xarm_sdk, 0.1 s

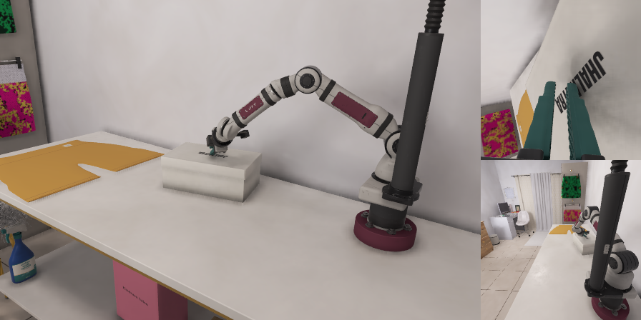R 624 18 902, 65 -53 -55, -42 35 -84, 12. Camera -194 1089 1342, 51 -79 -33, -83 -56 4
arm.set_servo_cartesian([624.5, 17.9, 901.6, -123.1, 0.0, -129.5])
arm.set_gripper_position(132)

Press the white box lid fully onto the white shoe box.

arm.set_servo_cartesian([624.0, 18.7, 893.6, -123.1, 0.1, -129.5])
arm.set_gripper_position(135)
